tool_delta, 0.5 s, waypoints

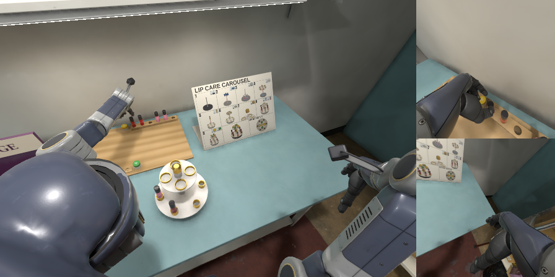R 346 409 223, 0 100 0, 56 0 83, 96, tips 15 -12 123, 21 106 124, 4 106 125, -13 107 122, -28 104 102. L -404 551 717, 13 88 45, 96 0 -28, 16, tips 15 -25 124, 15 -69 125, 6 -43 74, -10 -40 66, -22 -39 59. Base. Head 34 45. Camera 665, 0 71 70, 100 0 0

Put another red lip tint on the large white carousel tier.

R500500500t500500500 L487501535500500500500t500500500i500500500m500500500r500500500l500500500 B500500500 E500500
